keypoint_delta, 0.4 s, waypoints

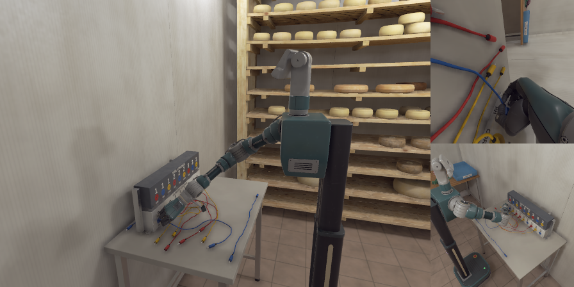R -271 702 1096, -67 71 22, -32 0 -95, 0, tips 19 38 106, 19 56 108, 6 44 74, -10 40 66, -21 39 59. Base. Camera 733, -1 27 96, 100 2 0

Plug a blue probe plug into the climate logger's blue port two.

R489498504500499504498499496t499501500i499500499m500500500r500500500l500500500 B500500500
